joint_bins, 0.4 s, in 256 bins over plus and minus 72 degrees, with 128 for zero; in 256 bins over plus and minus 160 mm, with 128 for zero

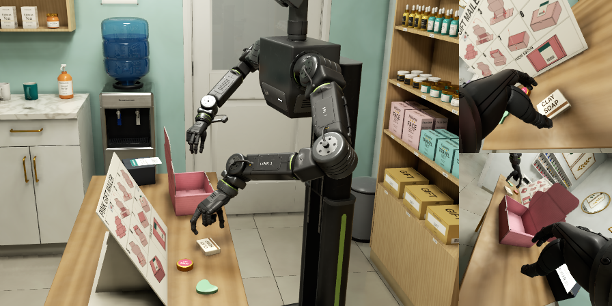R joints -66 73 22 121 124 -18 -80, 307 -301 123, 17 20 -96, 63 73 26, 49, tips 13 8 105, 20 70 105, 6 70 105, -8 33 56, -18 33 50. L joints 23 60 -64 119 10 -62 77, 420 241 72, 0 0 -100, -99 -11 0, 71, tips 12 2 105, 20 -81 105, 5 -81 105, -8 -34 55, -18 -32 50. Torso joints 887. Base. Camera 802 1561 768, -30 -90 -32, -95 31 1

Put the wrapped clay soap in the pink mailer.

128 128 128 128 128 128 128 155 128 128 128 128 128 128 128 128 128 128 128 128 128 128 128 124 123 126 120 121 132 130 191 128 125 128 128 134 129 129 133 129 128 128 128 128 128 128 128 128 128 128
